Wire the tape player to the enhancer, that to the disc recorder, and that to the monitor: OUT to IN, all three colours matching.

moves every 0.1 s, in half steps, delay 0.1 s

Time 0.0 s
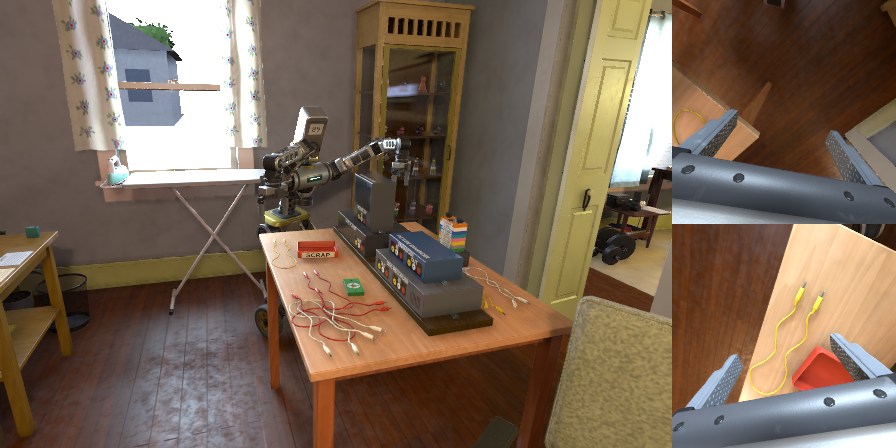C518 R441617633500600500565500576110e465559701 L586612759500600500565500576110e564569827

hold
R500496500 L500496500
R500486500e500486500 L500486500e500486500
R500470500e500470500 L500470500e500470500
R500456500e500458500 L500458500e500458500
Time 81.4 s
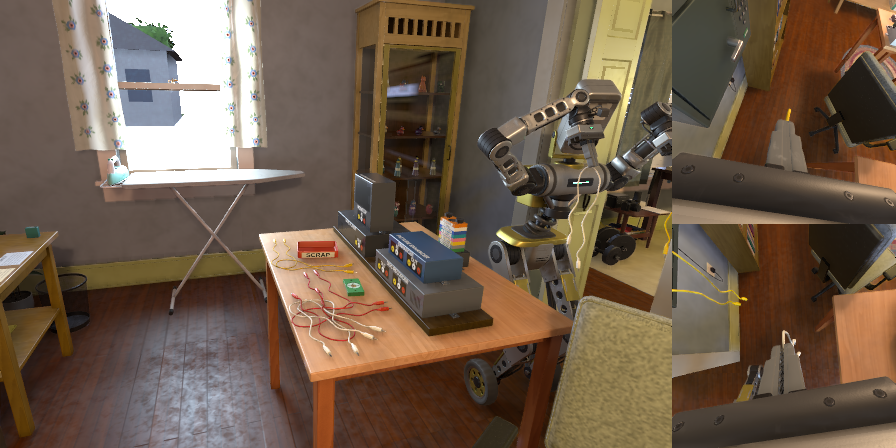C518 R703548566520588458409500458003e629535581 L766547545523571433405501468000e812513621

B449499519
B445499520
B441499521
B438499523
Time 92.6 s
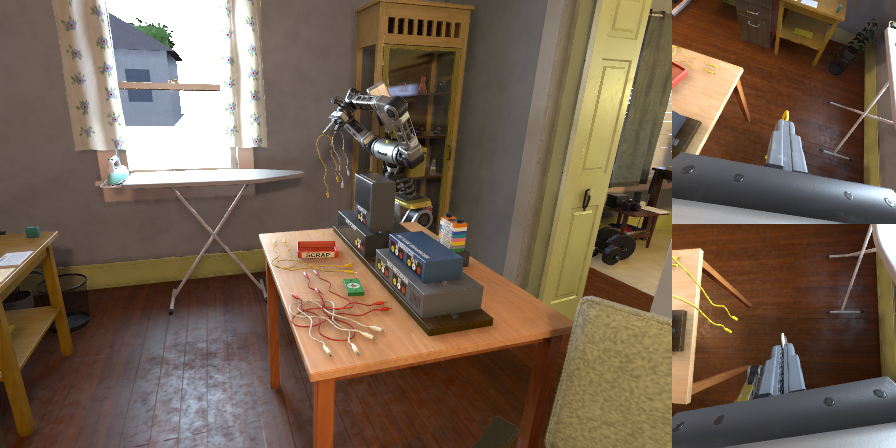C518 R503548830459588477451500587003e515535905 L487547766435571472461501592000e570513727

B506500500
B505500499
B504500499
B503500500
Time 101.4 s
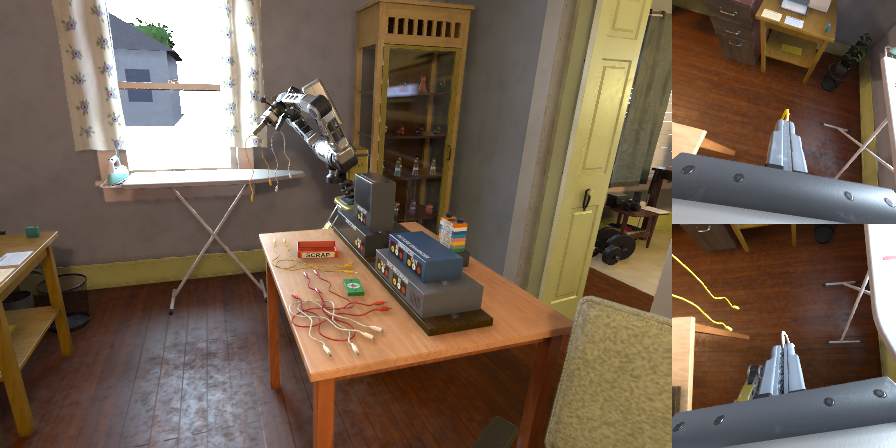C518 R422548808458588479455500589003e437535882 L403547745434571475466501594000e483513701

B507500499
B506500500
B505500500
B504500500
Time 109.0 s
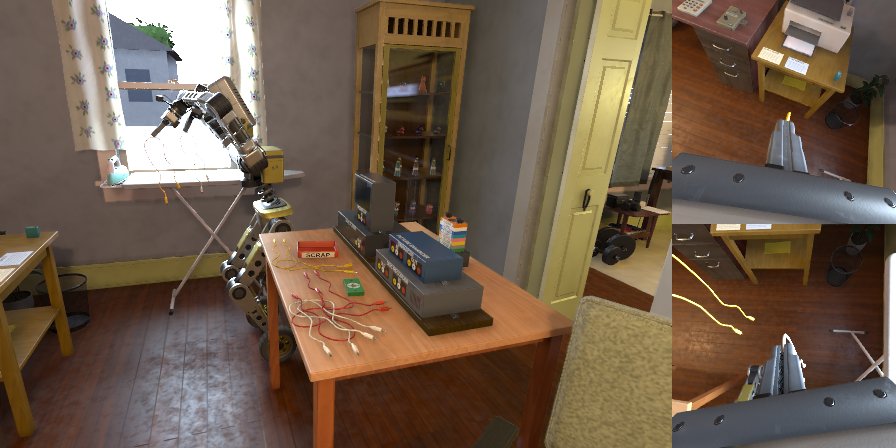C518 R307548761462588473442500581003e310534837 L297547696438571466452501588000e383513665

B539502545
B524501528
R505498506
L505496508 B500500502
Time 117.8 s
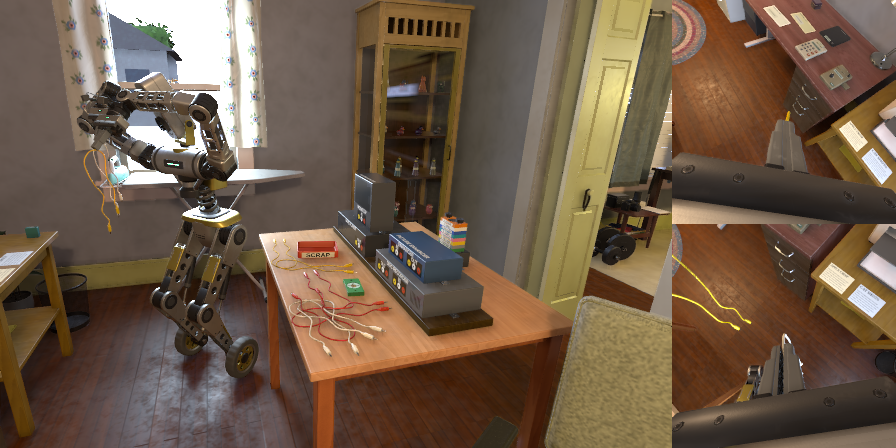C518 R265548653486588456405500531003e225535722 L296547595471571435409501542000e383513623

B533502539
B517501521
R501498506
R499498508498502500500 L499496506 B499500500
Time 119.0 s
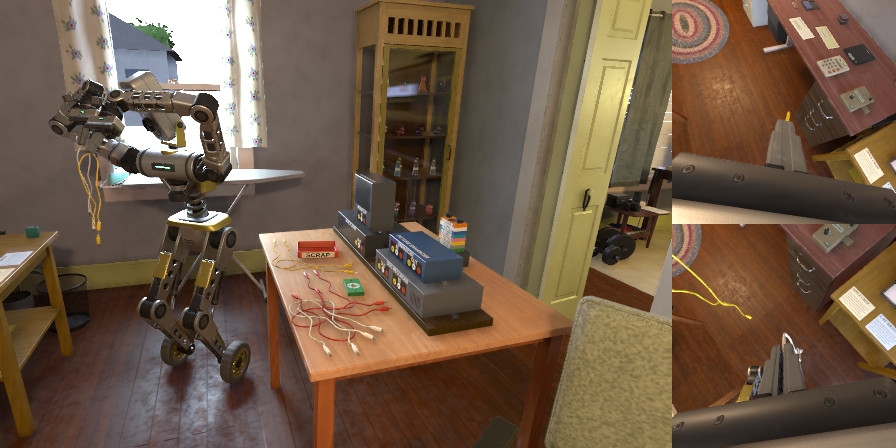C518 R265548630492588454402501519003e215535688 L303547576479571432405501530000e387513613

B509500511
B510500511
B510500512
B510500512
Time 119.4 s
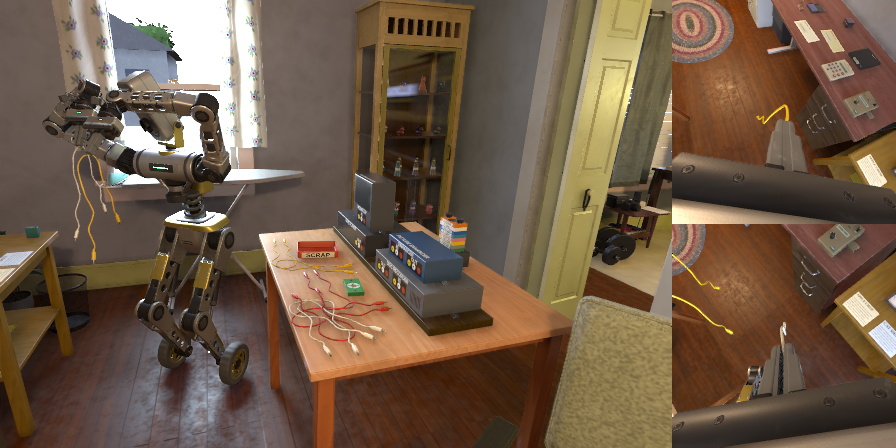C518 R265548624493588453401501516003e214535681 L305547571481571432404501527000e388513611

B511500512
B511500513
B511500513
B511500513
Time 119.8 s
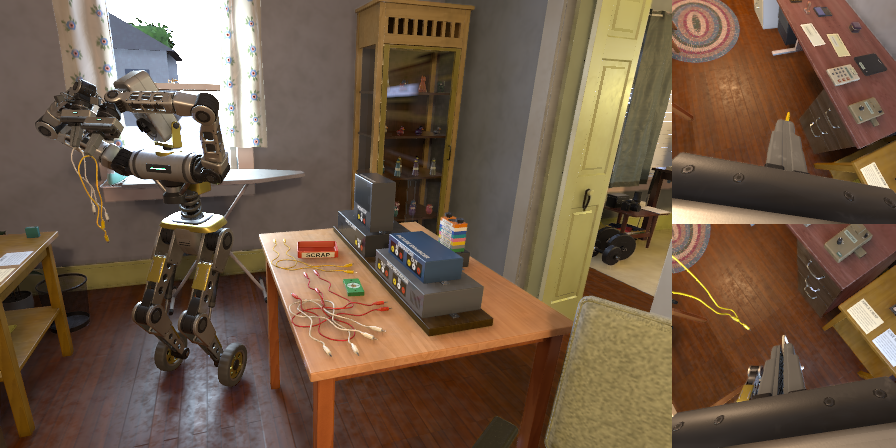C518 R266548616495588453401501511003e213535670 L309547565484571431403501523000e389513608

B511500512
B510500512
B510500512
B510500511
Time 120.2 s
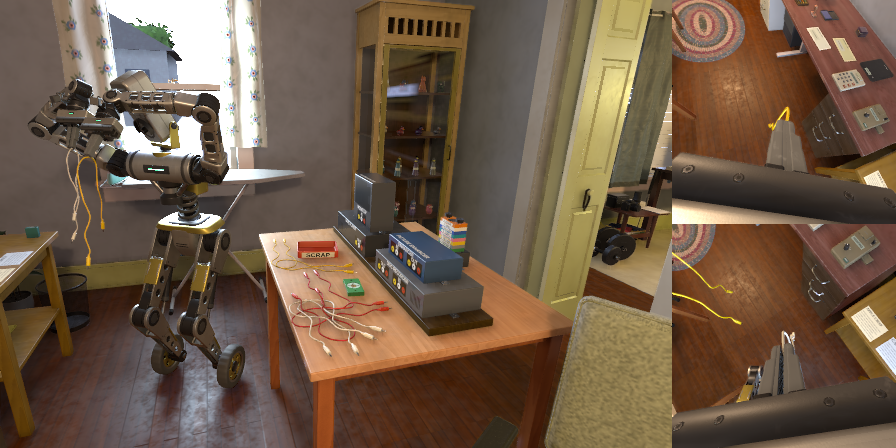C518 R267548610497588453400501508003e212535663 L311547561486571430402501520000e390513607

B509500510
B508500510
L500500502 B507501509
B507501508
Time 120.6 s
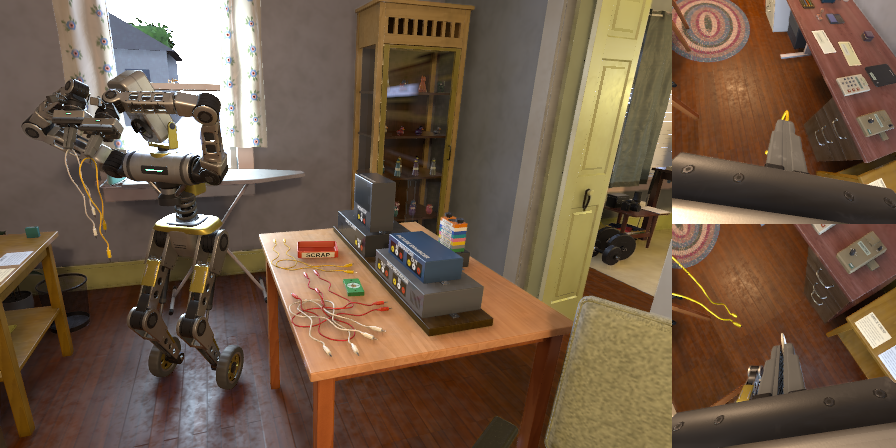C518 R269548605498588453400501505003e211535656 L314547557489571430401501517000e391513605

B506500507
B505499506
B504500504
B503500503
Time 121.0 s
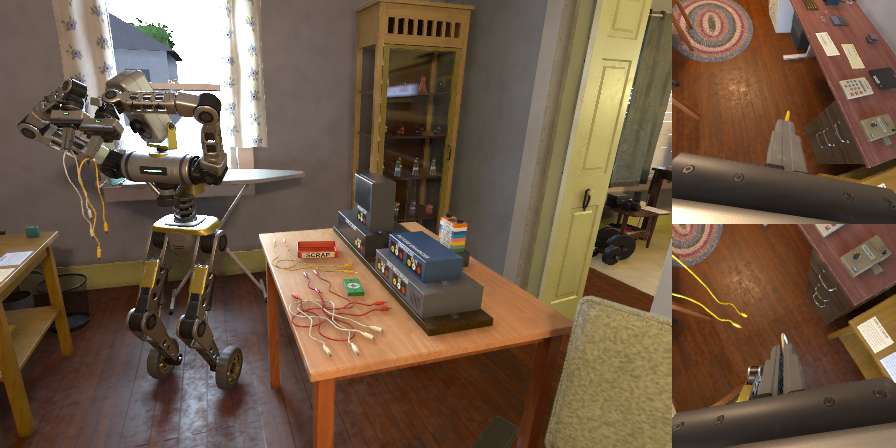C518 R269548601499588453400501503003e211535650 L315547554490571430401501515000e392513603

R502500500 B502500502
hold
hold
B500500501
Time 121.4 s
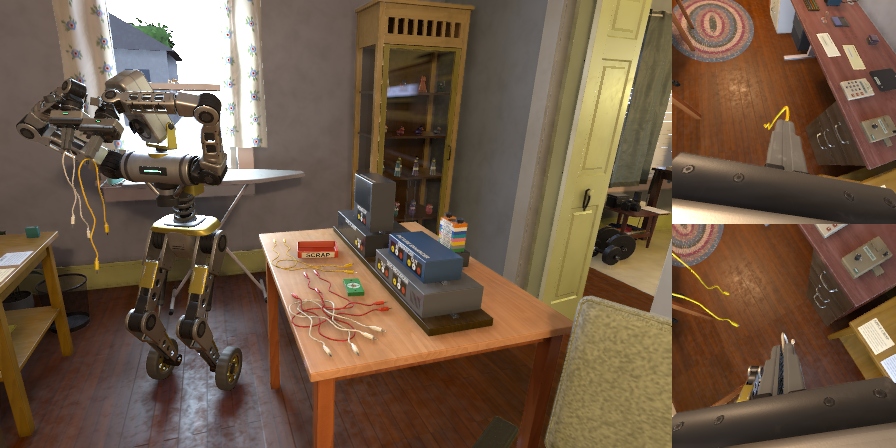C518 R270548600499588453400501503003e211535649 L316547553490571430401501514000e392513603

B501500502
hold
B502500501
B502500502
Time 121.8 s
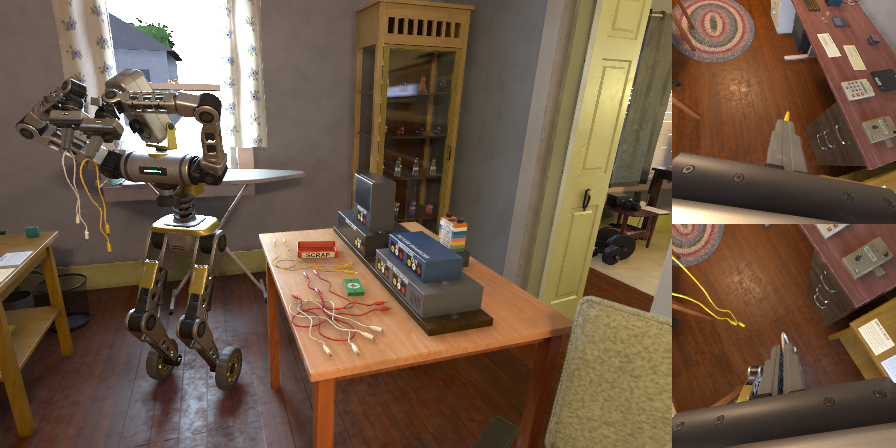C518 R270548599499588453400501502003e211535648 L316547553491571430401501514000e393513603

B503500503
B503500503
B503500503
B503500504
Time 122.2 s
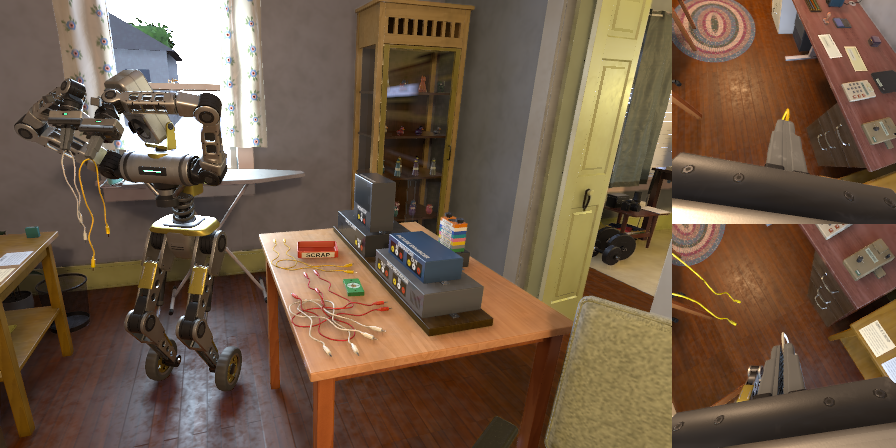C518 R270548598500588453400501501003e211535646 L317547551491571430401501513000e393513602

B503500505
B504500505
B504500505
B505500505
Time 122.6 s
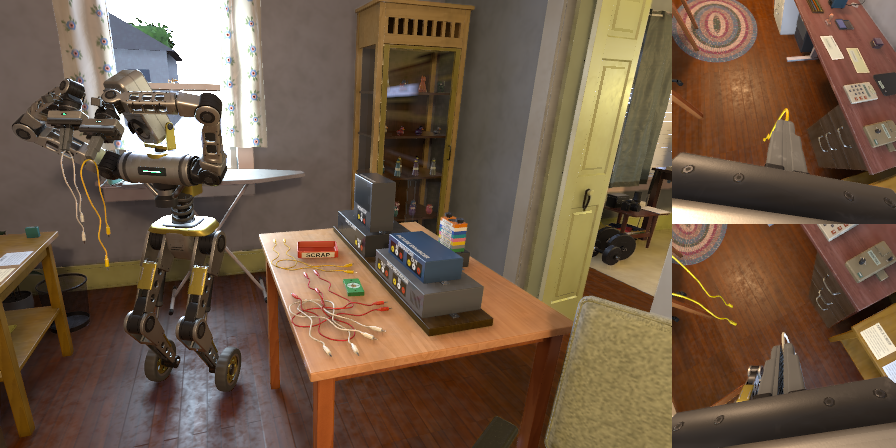C518 R271548596500588453400501500003e211535643 L318547550492571430401501512000e393513602

B505500505
B505500505
B504500506
B505500506
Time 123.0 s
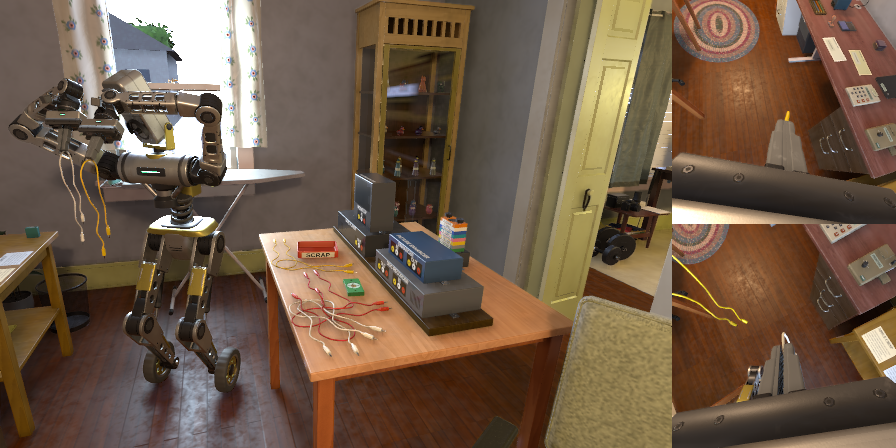C518 R272548593501588453400501499003e211535639 L320547548493571429401501510000e394513601

B505500506
B506500506
B506500506
B506500506
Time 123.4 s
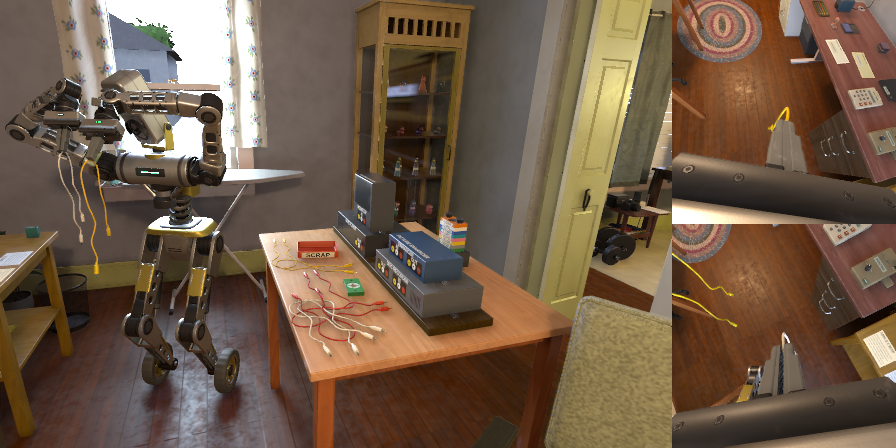C518 R272548590502588453400501497003e211535635 L321547545494571429400501509000e395513600

B505500507
B505500507
B505500507
B506500506
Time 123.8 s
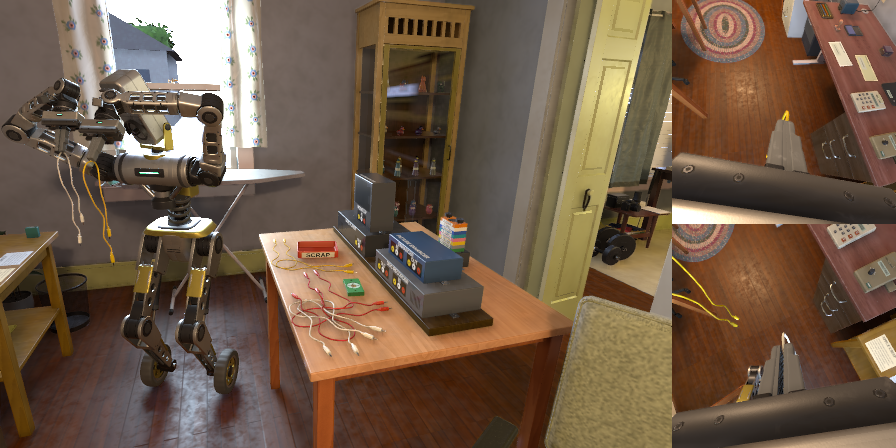C518 R274548586503588453400501495003e212535629 L324547543496571429400501506000e396513599

B506500506
B505500506
B505500506
B505500506
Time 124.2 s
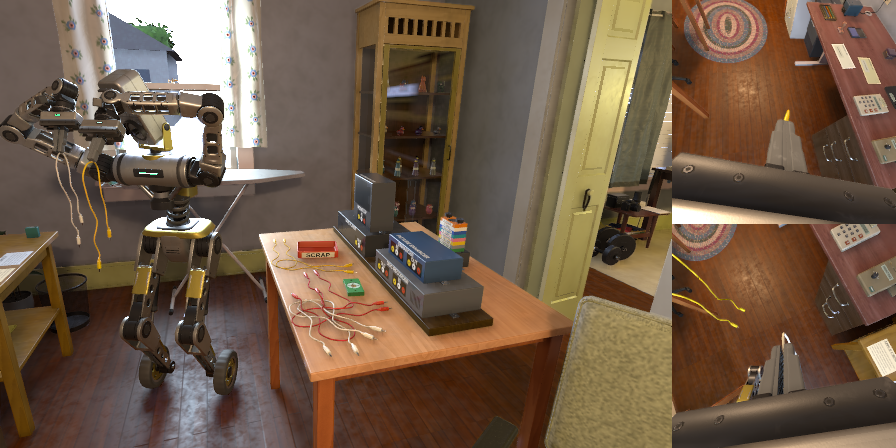C518 R275548583504588453400501493003e212535626 L325547541497571429400501505000e396513598

B505500506
B505500506
B505501505
B504501505
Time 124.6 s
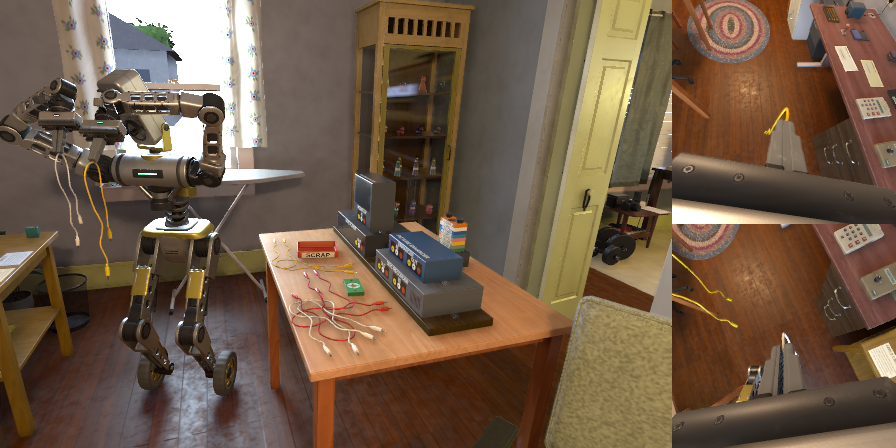C518 R276548580505588453400501491003e212535622 L327547539498571429400501503000e397513597

B504500504
B504499504
B503500504
B503500504
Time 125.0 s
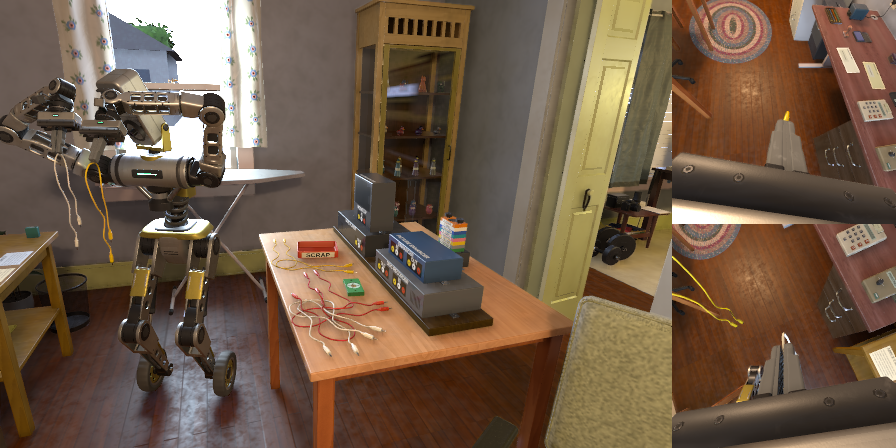C518 R276548577505588453400501490003e212535619 L328547537499571429400501502000e398513596

B503500504
hold
B502500502
B502500502
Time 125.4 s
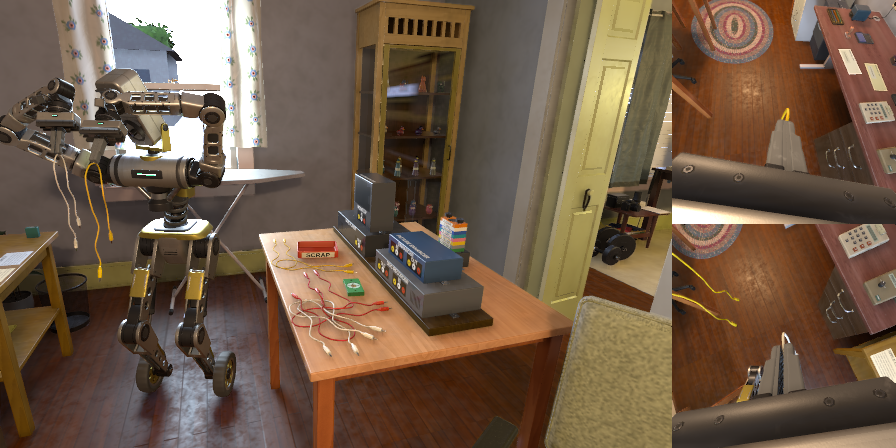C518 R277548576506588453401501489003e213535616 L329547536500571429400501501000e398513596

hold
B501500501
hold
B501500501
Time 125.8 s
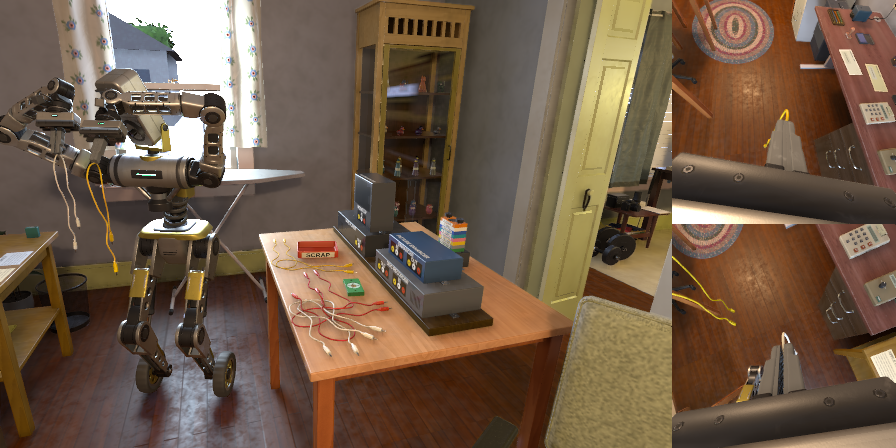C518 R278548575506588453401501489003e213535615 L330547535500571429400501500000e399513595

B507500508
B519501523
L502502496 B534501540
R503502492 B547502554
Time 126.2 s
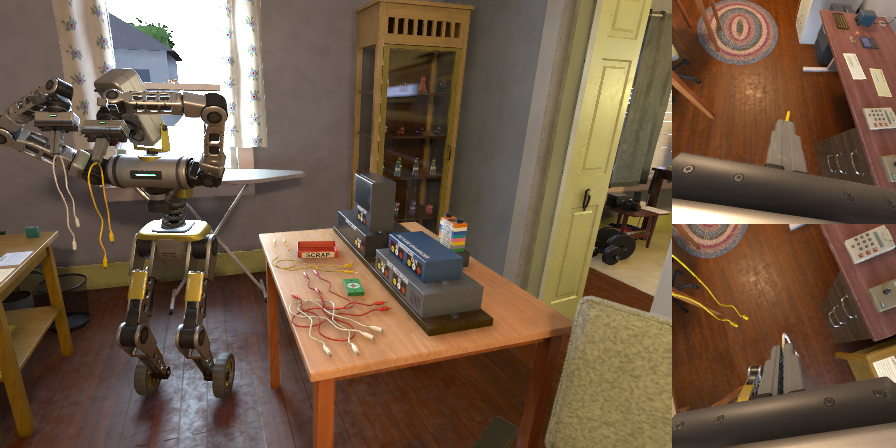C518 R281548569508588453401501484003e214535609 L335546531503570429400501496000e400513594

L504502496 B555503562
B556503564
B551503560
B541502549
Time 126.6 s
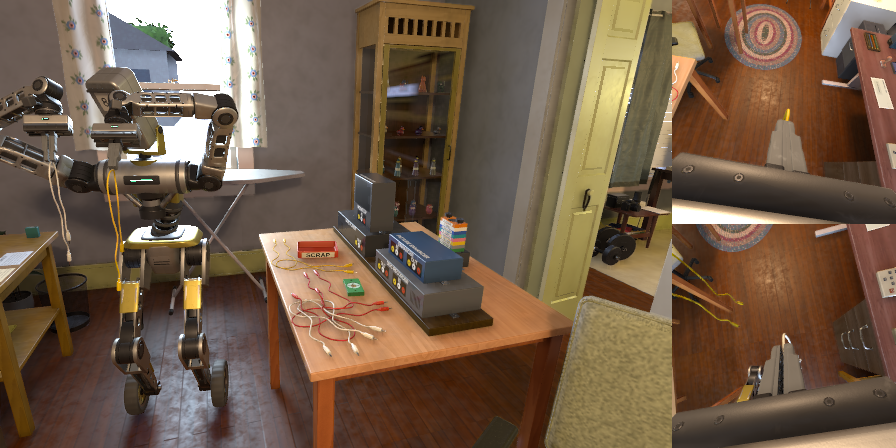C518 R300548534517588456406501465003e227535558 L360547509517571431403501476000e412513584

B528501533
B512501515
R497498506 L494498503 B502501503
R497498506 B499500500
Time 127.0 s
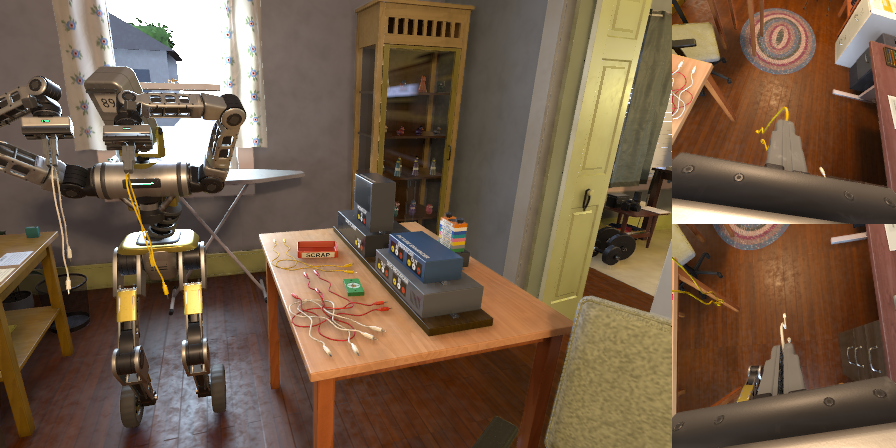C518 R307548525520588458409501459003e233535544 L369547503522571433405501470000e416513582

B501499502
B504500504
L502500500 B506500505
B506500507
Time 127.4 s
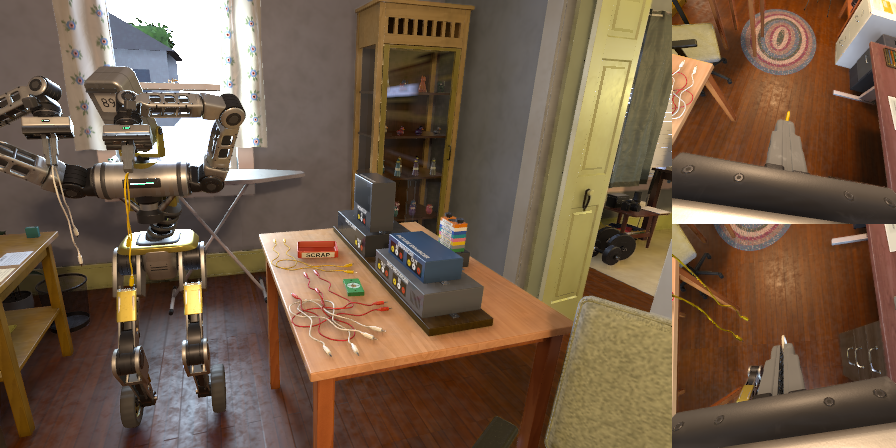C518 R307548525520588457409501458003e233535543 L369547503522571433405501469000e416513582

B506500508
B507500509
L500500500 B509500509
B509500510
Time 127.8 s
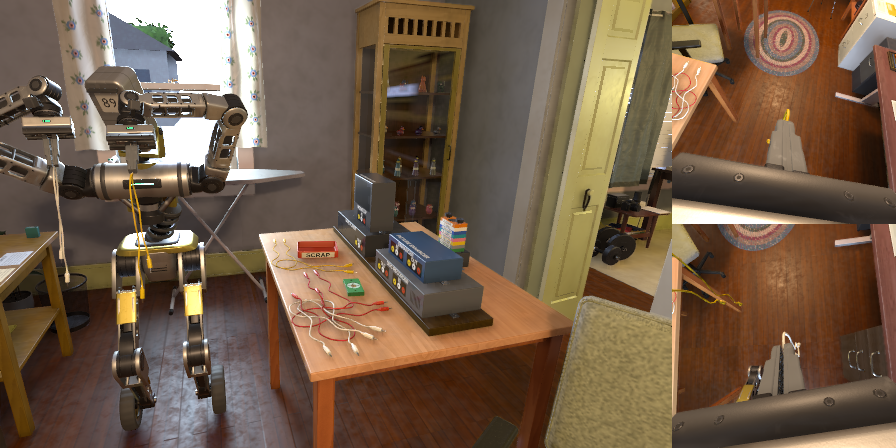C518 R310548522521588458410501456003e235535539 L373547502524571433406501467000e417513581

B509500511
B510500511
B511500512
B511500512
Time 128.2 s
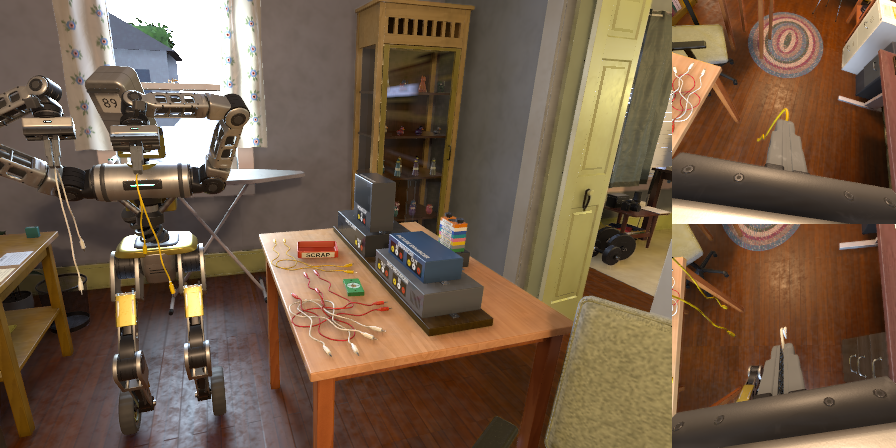C518 R315548516523588459412501453003e240535530 L378547499526571434407501464000e420513580

B510500513
B510500513
B511500513
B511501512
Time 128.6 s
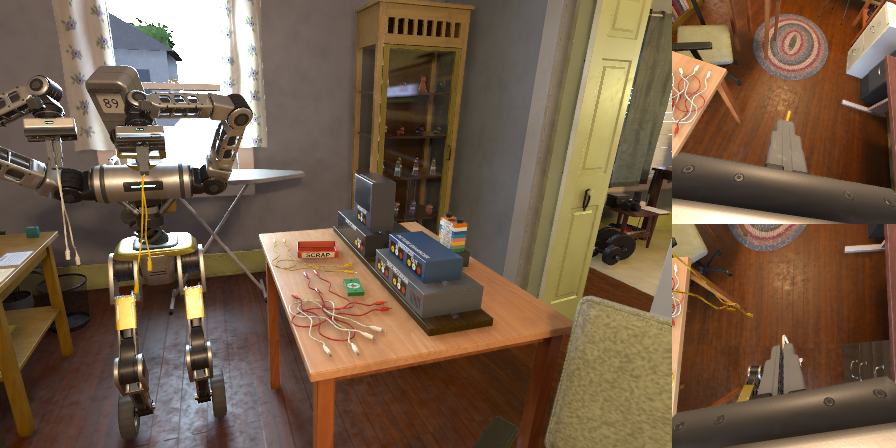C518 R319548512524588459413501450003e243535524 L383547497528571435408501460000e422513579

B511501512
B510500512
B510500512
B509500511
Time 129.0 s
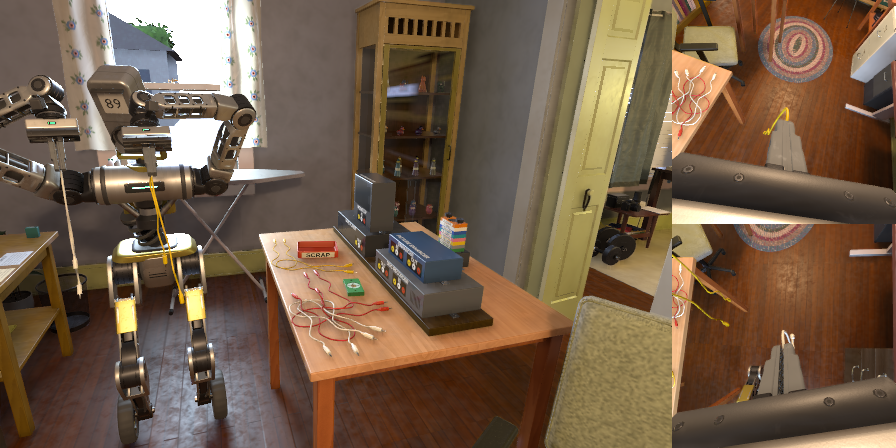C518 R325548507526588461416501447003e249535515 L389547494531571436410501457000e425513578

B509500510
B508500509
B508500508
B507500508
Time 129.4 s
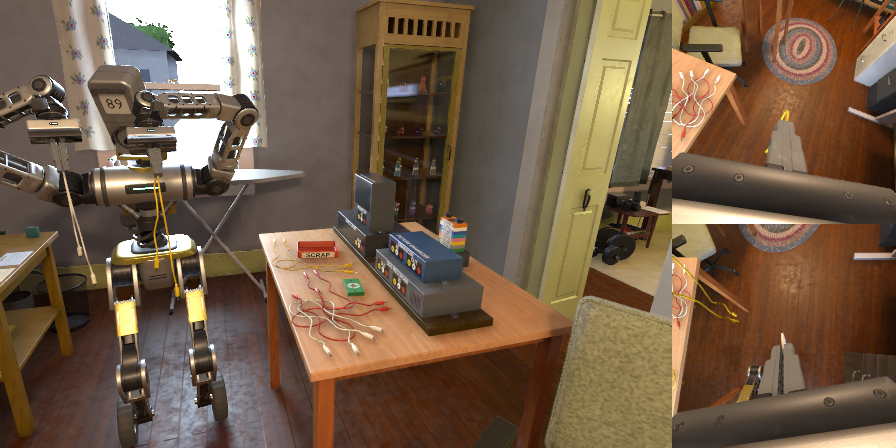C518 R328548503527588461417501444003e253535509 L393547492533571437411501454000e427513577

B506500507
B504500506
B503500504
B503500503
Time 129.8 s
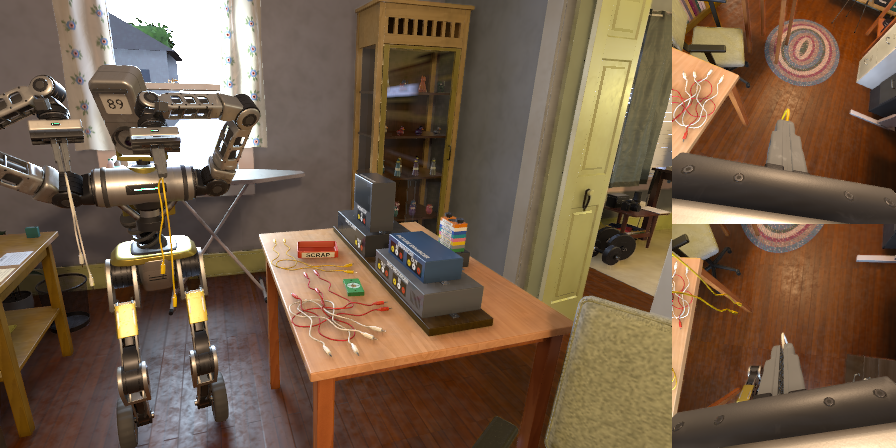C518 R331548501527588462418501443003e255535506 L396547491534571438412501453000e428513577

hold
hold
hold
B500500501
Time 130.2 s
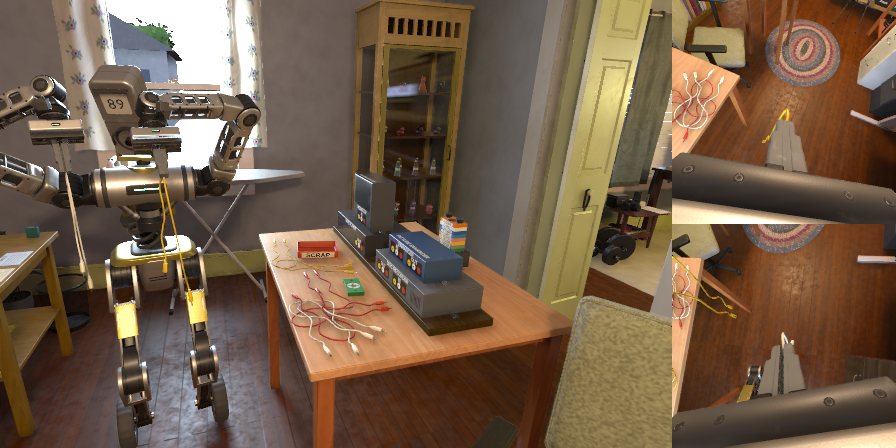C518 R331548501527588462418501442003e255535505 L396547491534571438412501452000e428513576

B501500502
hold
B502500502
B502500502
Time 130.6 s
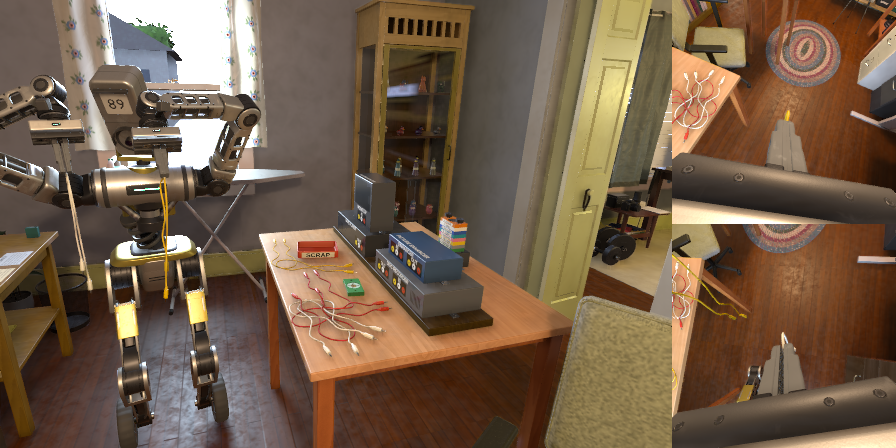C518 R332548501528588462418501442003e256535504 L397547491534571438412501452000e428513577

B503500503
B503500503
B503500504
B503500504
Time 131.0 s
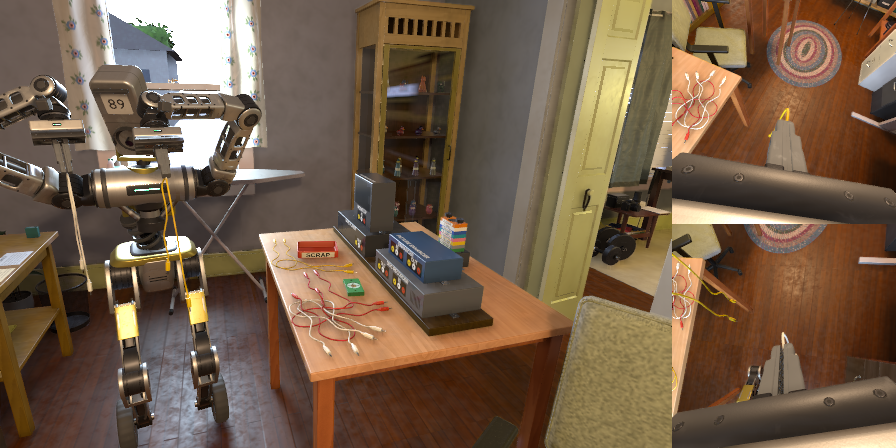C518 R333548499528588462419501441003e257535503 L398547490535571438413501451000e429513576

B504500504
B504500504
B504500505
B504500505
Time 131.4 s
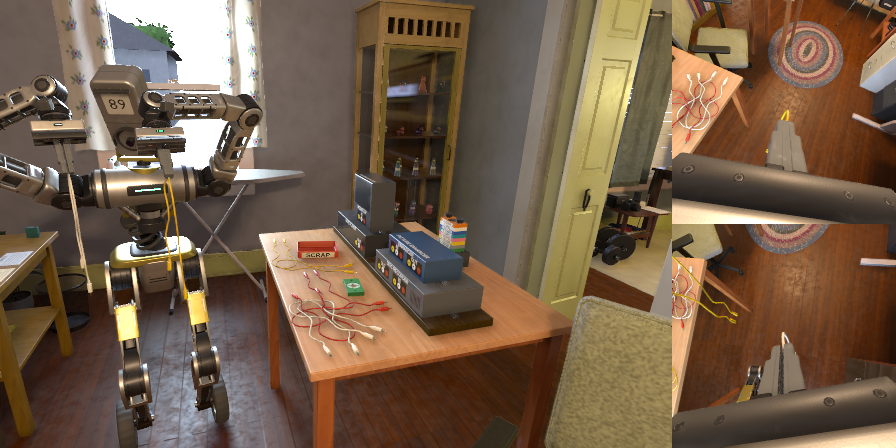C518 R335548498528588463420501440003e259535500 L400547490536571439413501450000e430513576

B505500506
B505500506
B505500506
B505500506
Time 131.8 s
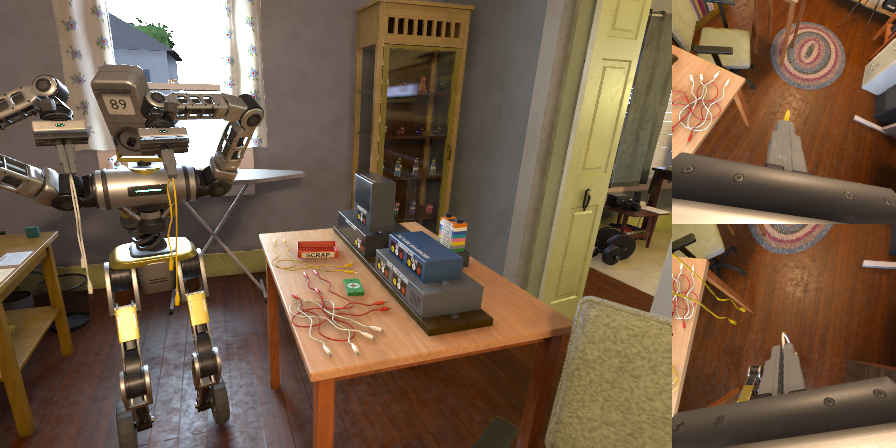C518 R338548496529588463421501439003e261535497 L403547489537571439414501449000e431513576

B505500506
B506500506
B506500506
B506500506
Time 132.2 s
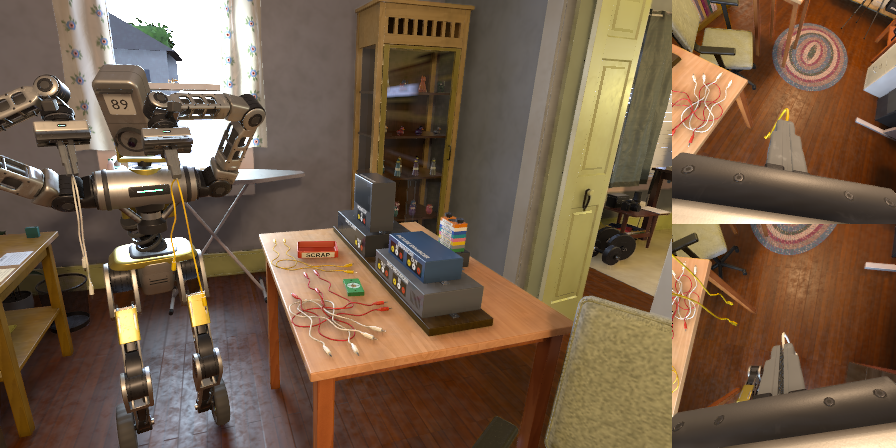C518 R340548494530588463422501438003e264535494 L406547488538571440415501447000e432513575

B505500507
B505500507
B505500507
B506500506
